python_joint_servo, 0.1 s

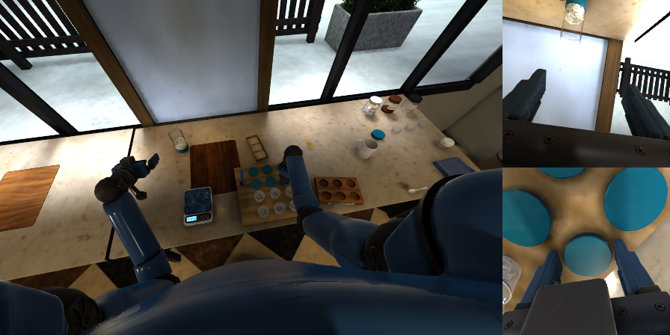R joints 8 19 67 0 -86 -53, 540 -279 30, 0 0 -100, 71 -71 0, 67. L joints 20 1 123 18 -69 -18, 576 330 312, 85 0 -53, 0 100 0, 94. Torso joints 741. Base. Head -10 57. Camera 99 -12 894, 53 -10 -84, -18 -98 0
right.servo_j([0.138, 0.324, 1.173, 0.002, -1.498, -0.923])
right.gripper.move(0.067)
left.servo_j([0.355, 0.017, 2.149, 0.320, -1.201, -0.309])
left.gripper.move(0.094)
torso.move(0.741)
base.move(0.000, 0.000, 0.000)
head.move(-0.181, 1.001)

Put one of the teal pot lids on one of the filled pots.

right.servo_j([0.138, 0.325, 1.171, -0.001, -1.497, -0.922])
right.gripper.move(0.027)
head.move(-0.181, 1.000)
